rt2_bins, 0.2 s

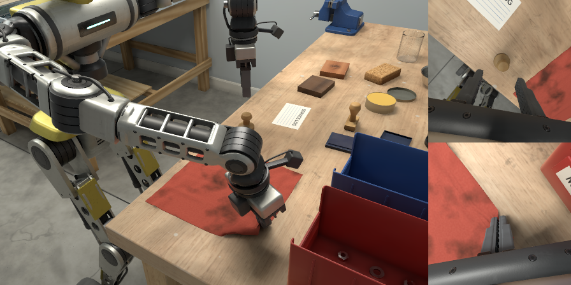R 639 -132 16, 10 28 -95, 91 -42 -3, 2. L 431 165 120, 8 -3 -100, 55 -83 7, 55. Camera 850 -600 569, -46 67 -58, 84 55 -3

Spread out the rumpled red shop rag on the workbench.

0 123 129 153 128 128 128 246 128 128 128 128 128 128 126
